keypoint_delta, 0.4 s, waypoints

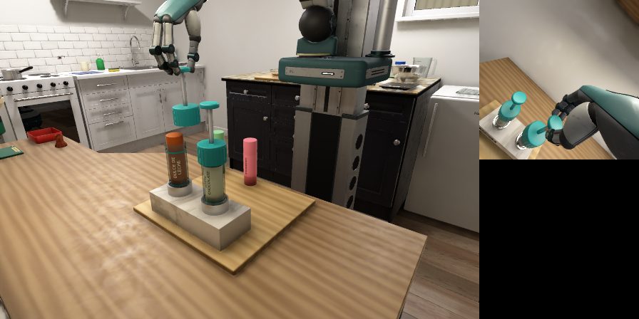R -109 38 557, 1 100 1, -64 2 -77, 26, tips 15 26 124, 24 66 125, 6 68 125. Base. Camera 365, -1 38 92, 100 2 0

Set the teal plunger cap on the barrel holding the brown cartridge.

R475512498488501486506499510t501519494i498490497m500490496 B500500500
